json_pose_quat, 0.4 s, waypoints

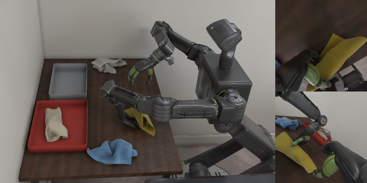R 407 -103 965, 16 4 -99, 95 27 16, 69, tips 15 5 124, 21 89 125, 4 89 125, -13 89 122, -27 88 110. L 423 24 857, -94 -1 -33, -33 0 94, 61, tips 18 3 124, 21 -74 126, 4 -71 126, -12 -66 122, -28 -90 109. Base. Camera 640 1392 1935, -12 -82 -56, -99 11 6
{"right": {"position": [0.407, -0.103, 0.965], "rotation": [0.054, 0.602, 0.794, 0.063], "gripper": 0.069, "thumb": [0.015, 0.005, 0.124], "index": [0.021, 0.089, 0.125], "middle": [0.004, 0.089, 0.125], "ring": [-0.013, 0.089, 0.122], "little": [-0.027, 0.088, 0.110]}, "left": {"position": [0.423, 0.024, 0.857], "rotation": [0.412, 0.579, -0.573, -0.408], "gripper": 0.061, "thumb": [0.018, 0.003, 0.124], "index": [0.021, -0.074, 0.126], "middle": [0.004, -0.071, 0.126], "ring": [-0.012, -0.066, 0.122], "little": [-0.028, -0.090, 0.109]}, "base": [0.000, 0.000, 0.000]}

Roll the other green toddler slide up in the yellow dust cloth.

{"right": {"position": [0.406, -0.102, 0.965], "rotation": [0.058, 0.602, 0.793, 0.071], "gripper": 0.070, "ring": [-0.013, 0.090, 0.122], "little": [-0.028, 0.091, 0.108]}, "left": {"rotation": [0.437, 0.557, -0.557, -0.434], "gripper": 0.046, "thumb": [0.016, -0.013, 0.125], "index": [0.021, -0.065, 0.124], "middle": [0.004, -0.066, 0.124], "ring": [-0.012, -0.063, 0.122]}}
